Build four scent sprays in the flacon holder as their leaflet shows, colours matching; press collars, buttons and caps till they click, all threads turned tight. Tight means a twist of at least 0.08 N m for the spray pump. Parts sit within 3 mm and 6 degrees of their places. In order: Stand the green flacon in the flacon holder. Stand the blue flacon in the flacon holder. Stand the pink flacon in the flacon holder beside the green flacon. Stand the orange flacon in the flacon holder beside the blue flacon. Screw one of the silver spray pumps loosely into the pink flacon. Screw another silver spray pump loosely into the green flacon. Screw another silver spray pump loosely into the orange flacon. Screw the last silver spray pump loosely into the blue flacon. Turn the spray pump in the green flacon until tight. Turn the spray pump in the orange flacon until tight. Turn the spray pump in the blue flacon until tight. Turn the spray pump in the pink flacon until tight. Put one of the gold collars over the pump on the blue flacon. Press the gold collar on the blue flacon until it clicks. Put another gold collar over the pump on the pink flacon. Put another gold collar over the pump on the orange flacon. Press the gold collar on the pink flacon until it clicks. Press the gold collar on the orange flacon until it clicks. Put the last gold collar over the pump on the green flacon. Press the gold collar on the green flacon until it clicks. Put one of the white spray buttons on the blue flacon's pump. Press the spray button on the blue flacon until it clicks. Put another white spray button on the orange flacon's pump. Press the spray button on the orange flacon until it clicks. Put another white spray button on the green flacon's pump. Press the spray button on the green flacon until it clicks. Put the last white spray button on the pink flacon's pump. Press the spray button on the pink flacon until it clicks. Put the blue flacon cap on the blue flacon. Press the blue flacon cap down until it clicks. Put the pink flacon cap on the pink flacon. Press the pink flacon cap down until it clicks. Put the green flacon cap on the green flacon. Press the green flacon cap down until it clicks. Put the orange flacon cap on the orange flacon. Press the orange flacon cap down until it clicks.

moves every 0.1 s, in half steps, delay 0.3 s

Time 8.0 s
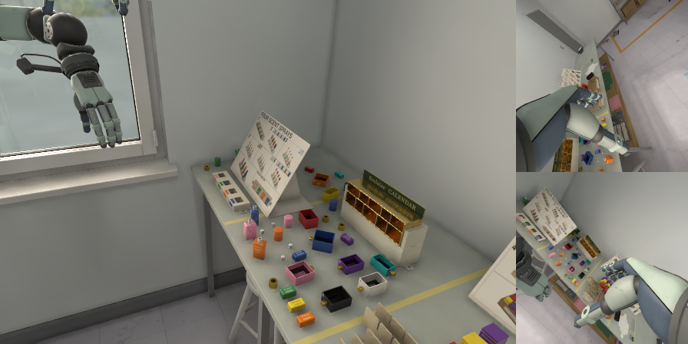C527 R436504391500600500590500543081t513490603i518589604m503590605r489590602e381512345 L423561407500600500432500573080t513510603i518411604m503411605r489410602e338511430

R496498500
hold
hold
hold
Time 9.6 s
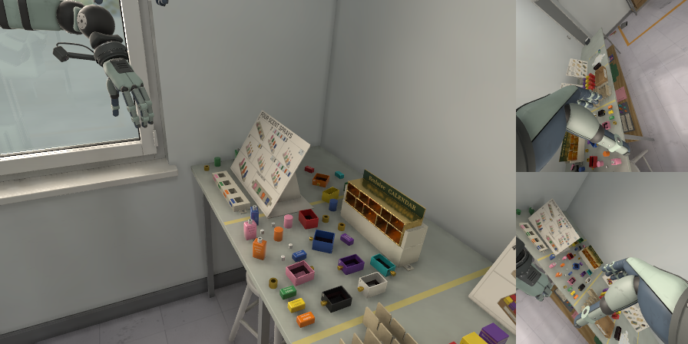C527 R448502412500600500586500552081t513490603i518589604m503590605r489590602e396511360 L433559427500600500425500566080t513510603i518411604m503411605r489410602e346510441

B550506540
B552506542
B554506543
B556506545
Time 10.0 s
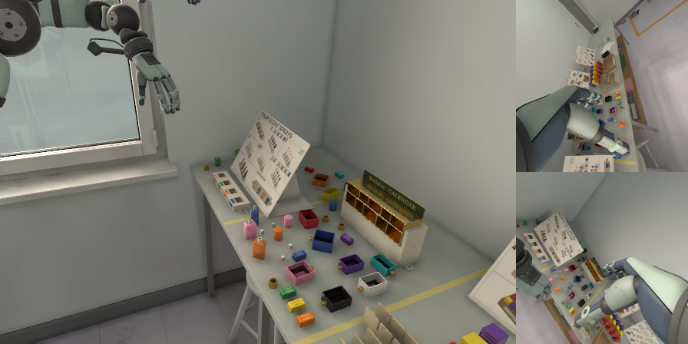C527 R460502441500600500579500562081t513490603i518589604m503590605r489590602e416511385 L443559454500600500418500557080t513510603i518411604m503411605r489410602e355510459

B556507545
B557507545
B557507545
B557507546
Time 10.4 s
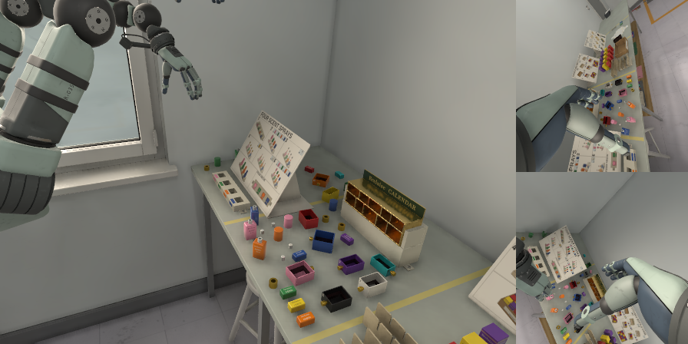C527 R468502473500600500570500571081t513490603i518589604m503590605r489590602e432510412 L450559484500600500411500545080t513510603i518411604m503411605r489410602e362510477

B556507546
B555506544
B553506543
B551506541
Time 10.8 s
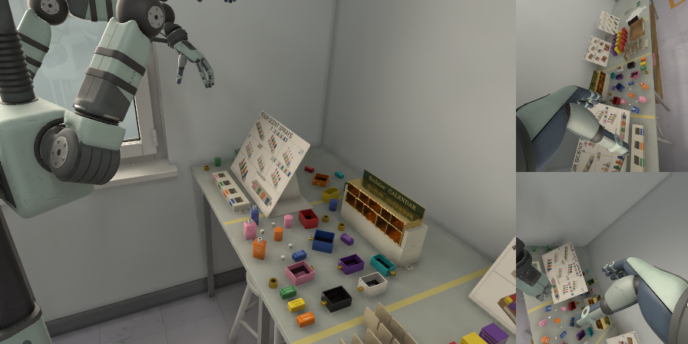C527 R472502507500600500560500580081t513490603i518589604m503590605r489590602e444510442 L453559516500600500406500533080t513510603i518411604m503411605r489410602e367510497

B549506539
B546505537
B542504534
B539504532
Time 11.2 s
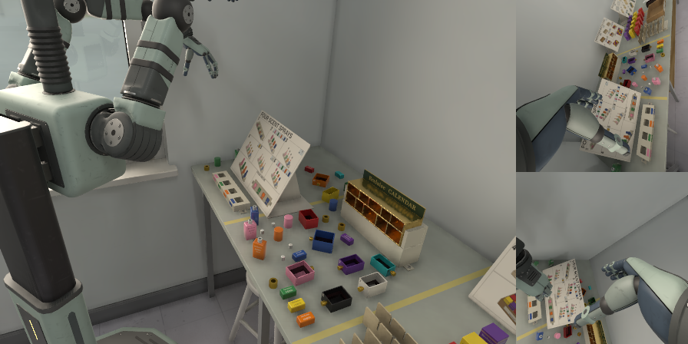C527 R472502539500600500550500587081t513490603i518589604m503590605r489590602e452510470 L452559545500600499402500521080t513510603i518411604m503411605r489410602e368509515

B535504528
B532503525
B527502522
B523502518
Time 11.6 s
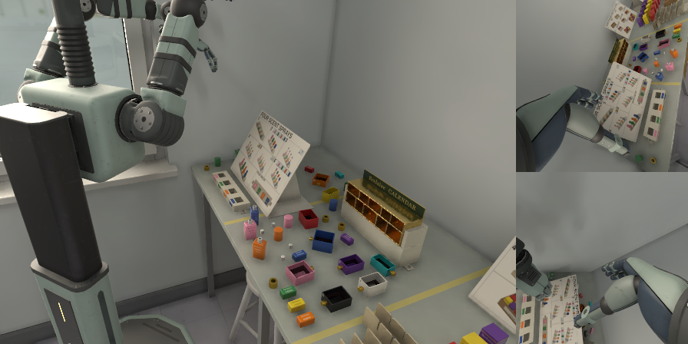C527 R469502563500600500541500591081t513490603i518589604m503590605r489590602e456510492 L448559567500600499401500512080t513510603i518411604m503411605r489410602e368509529

B517502514
B513501510
B507501507
B503500503
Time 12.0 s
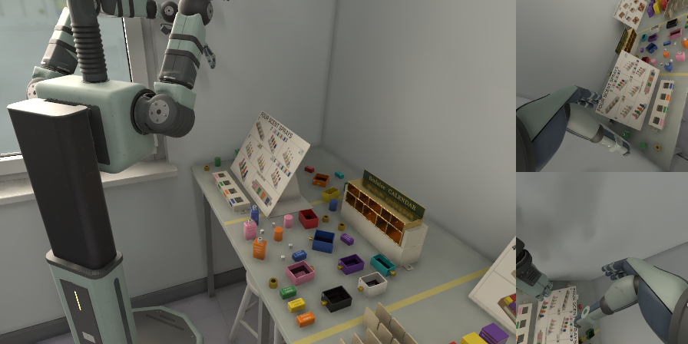C527 R467502577500600500536500593081t513490603i518589604m503590605r489590602e457510506 L446559580500600499400500507080t513510603i518411604m503411605r489410602e368509538

hold
hold
hold
hold
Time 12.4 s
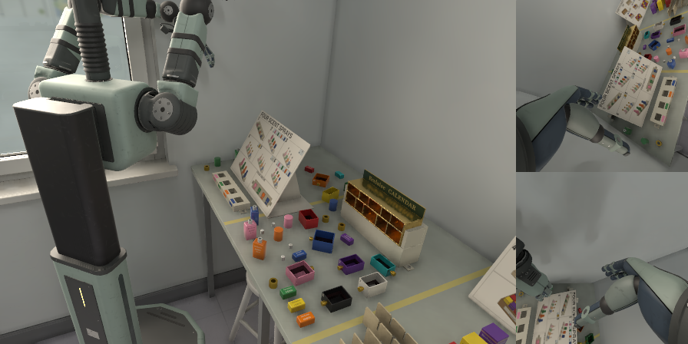C527 R465502580500600500535500594081t513490603i518589604m503590605r489590602e457510508 L445559583500600499400500505080t513510603i518411604m503411605r489410602e367509539

hold
hold
hold
hold
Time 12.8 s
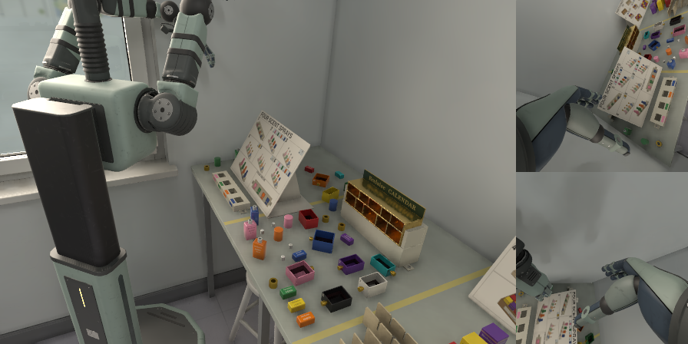C527 R466502579500600500535500594081t513490603i518589604m503590605r489590602e458510509 L445559582500600499400500505080t513510603i518411604m503411605r489410602e368510540

hold
hold
hold
Ri501500500r500491501
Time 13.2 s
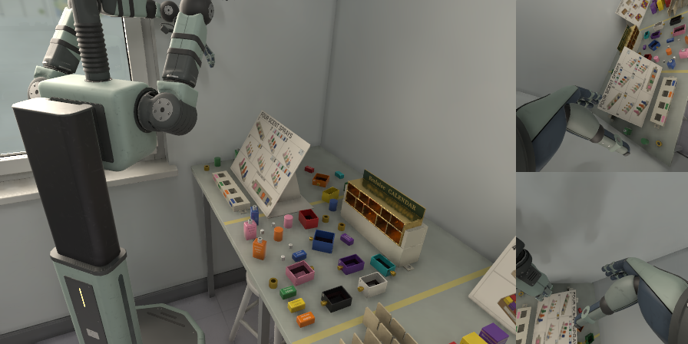C527 R466502579500600500535500594081t513490603i518589604m503590605r489590602e458510509 L445559582500600500400500505080t513510603i518411604m503411605r489410602e368510540

Rm501500500r500464495
Ri502500500m502500500r502447473
Rr502458456
Rr502482464
